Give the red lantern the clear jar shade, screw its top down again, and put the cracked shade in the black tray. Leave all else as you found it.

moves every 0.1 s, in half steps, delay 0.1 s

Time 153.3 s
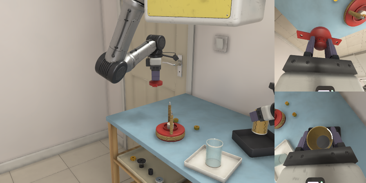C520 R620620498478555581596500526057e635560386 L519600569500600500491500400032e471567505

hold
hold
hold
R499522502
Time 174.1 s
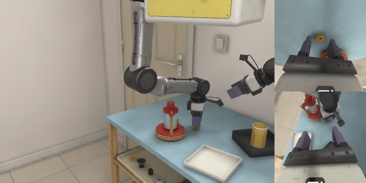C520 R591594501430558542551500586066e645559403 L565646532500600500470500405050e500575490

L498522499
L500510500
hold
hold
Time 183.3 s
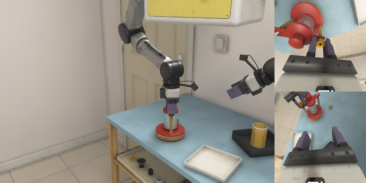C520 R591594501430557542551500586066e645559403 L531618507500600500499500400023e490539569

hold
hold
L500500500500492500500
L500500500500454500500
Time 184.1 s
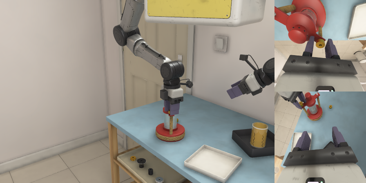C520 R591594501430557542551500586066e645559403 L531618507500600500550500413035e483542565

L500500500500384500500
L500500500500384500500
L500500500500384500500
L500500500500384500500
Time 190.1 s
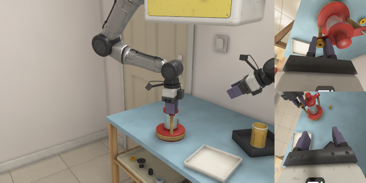C520 R591594502430557542551500586066e645559403 L532618507500600500557500582023e463548544

L501500498500616500500
L501500498500616500500
L501500498500616500500
L499500497500616500500
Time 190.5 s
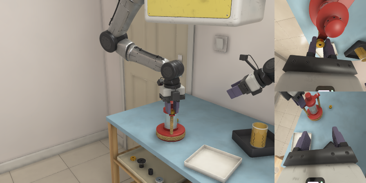C520 R591594502430558542551500586066e645559403 L532618507500600500599500512023e470546554

L499500497500616500500
L498500499500618500500
L500500500500618500500
L500500500500616500500
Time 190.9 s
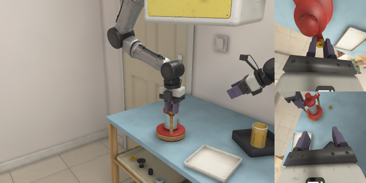C520 R591594501430558542551500586066e645559403 L532618507500600500576500435023e478543561

L500500500500616500500e555482536
L499500502500608500500
L499500502500574500500
L499500502500534500500
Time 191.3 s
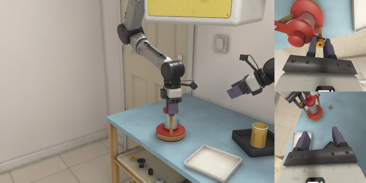C520 R591594501430558542551500586066e645559403 L532618507500600500507500400023e489540568

hold
hold
L501500503500498500512
hold
hold
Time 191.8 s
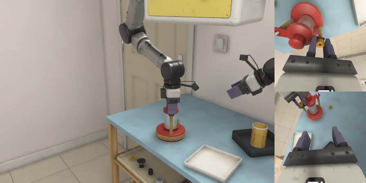C520 R591594501430558542551500586066e645559403 L532618507500600500500500400023e491539570

hold
hold
hold
L500500500500492500500
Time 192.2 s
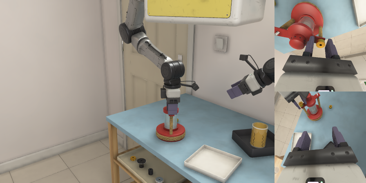C520 R591594501430558542551500586066e645559403 L532618507500600500500500400035e491539570

L498500499500454500500
L498498499500412500500
L498498499500388500500
L500498500500384500500
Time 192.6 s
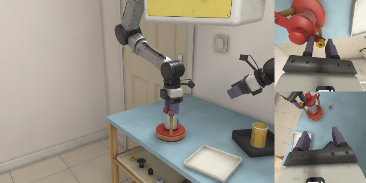C520 R591594501430557542551500586066e645559403 L532618507500600500540500408035e486540567

L500498500500384500500
L498498499500384500500
L498500499502384501500
L498500499502384501500
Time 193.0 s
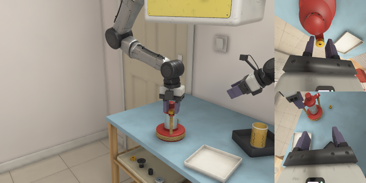C520 R591594501430557542551500586066e645559403 L531617507500600499595500468035e476543560

L500500500500384500500
L500500500501384498500
L500500500500384500500
L501500498500384500500e471512461
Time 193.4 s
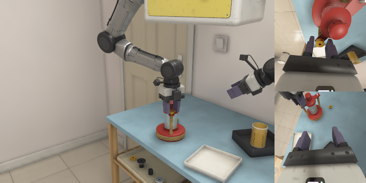C520 R591594502430557542551500586066e645559403 L531617507500600500587500549035e468546552

L500500500500384500500
L500500500502382501500
L500500500500382500500
L501500498500384500500
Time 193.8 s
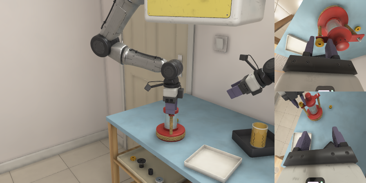C520 R591594502430557542551500586066e645559403 L531617507500600500522500598035e461549543

L500500500500384500500
L500500500500384500500
L500500500500384500500e477514433
L500500500502384501500
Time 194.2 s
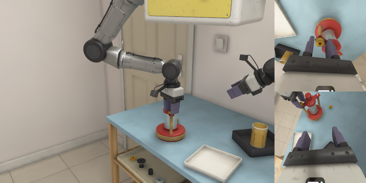C520 R591594501430557542551500586066e645559403 L531617507500600499443501582035e455551530

L500500500502384501500
L501500498500384500500
L500500500500384500500e491510402
L500500500500384500500
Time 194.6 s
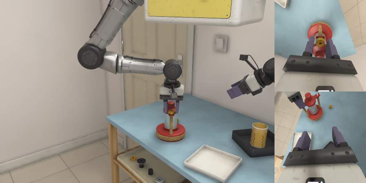C520 R591594501430558542551500586066e645559403 L531617507500600500401500512035e452555513

L500500500502384501500
L501500498502384501500e518508379
L501500498500384500500
L502500501500384500500
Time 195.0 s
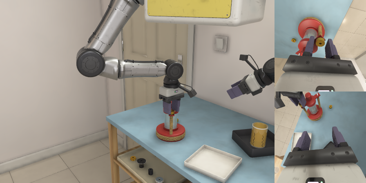C520 R591594501430558542551500586066e645559403 L531617507500600500424500435035e453556489

L500500500500384500500e554500375
L501500498502392501500
L502500501502428501500
L502500501502468501500
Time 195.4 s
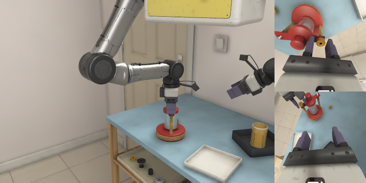C520 R591594501430557542551500586066e645559403 L531617507500600499493499400035e463556464

L501500503502492501500
hold
hold
hold
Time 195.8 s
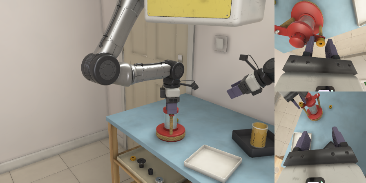C520 R591594501430558542551500586066e645559403 L531617507500600500500500400035e467556459

hold
L500500500500500500492
hold
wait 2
L500500500500500500492
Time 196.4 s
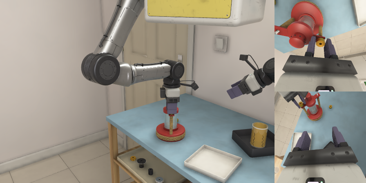C520 R591594501430558542551500586066e645559403 L531617507500600500500500400027e467556459

hold
L499500502500500500492
hold
L499500502500508500500e488500515
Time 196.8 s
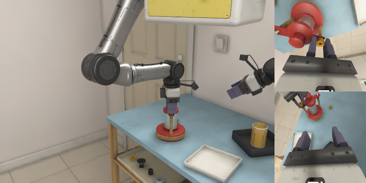C520 R591594501430558542551500586066e645559403 L531617507500600500500500400023e467556459

L501500503500546500500e462504555
L501500503500590500500
L501500503500612500500e438504620
L501500503500618500500
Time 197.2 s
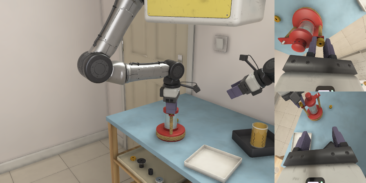C520 R591594501430557542551500586066e645559403 L531617507500600500460500408023e460557469

L499500502500618500500
L500500500500618500500e471492627
L500500500500618500500
L500500500498618499500
